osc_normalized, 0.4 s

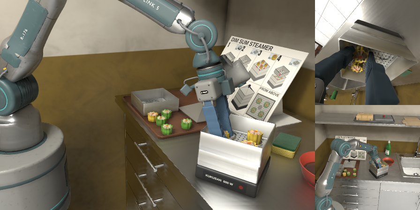R 519 -434 119, 18 -29 -94, 84 55 0, 33. Camera 84 -932 446, 41 83 -37, 90 -43 2

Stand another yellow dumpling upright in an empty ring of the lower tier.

[-0.010, 0.014, -0.038, 0.000, 0.000, 0.000, 0.27]
